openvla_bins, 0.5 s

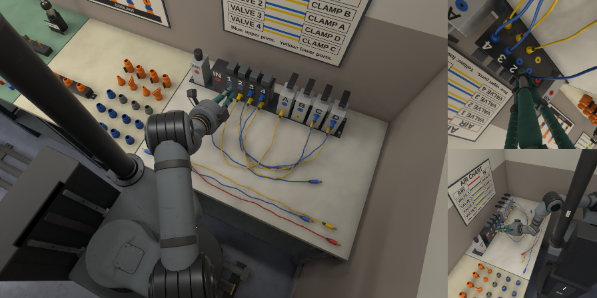R 18 -200 1031, 43 -59 68, -14 70 70, 15. Base. Camera 979, -5 -41 -91

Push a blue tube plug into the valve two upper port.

141 133 145 127 133 142 0 128 128 128
